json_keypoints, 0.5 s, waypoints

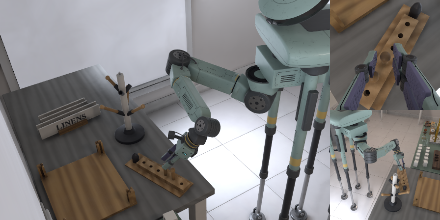R 634 147 98, 61 -18 -77, -28 -96 0, 27. Base. Camera 683 1168 1101, -5 -81 -59, -99 11 -7
{"arm": {"points": [559.9, 168.4, 190.5, 640.3, 169.4, 98.3, 627.1, 124.1, 98.4]}, "base": [0.0, 0.0, 0.000]}

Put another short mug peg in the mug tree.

{"arm": {"points": [568.5, 165.4, 169.1, 648.9, 166.7, 77.0, 635.8, 121.4, 77.0]}, "base": [0.0, -0.2, 0.000]}
